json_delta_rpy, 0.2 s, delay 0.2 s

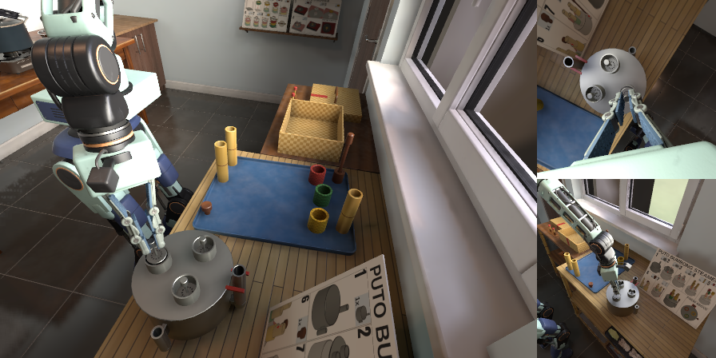R 395 -408 193, 15 -14 -98, -71 -71 -1, 12. Base. Camera 634 -643 586, -12 75 -66, 98 20 6

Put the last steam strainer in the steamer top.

{"arm": {"position": {"x": 0.0, "y": 0.1, "z": -12.3}, "grip": 0.00}}
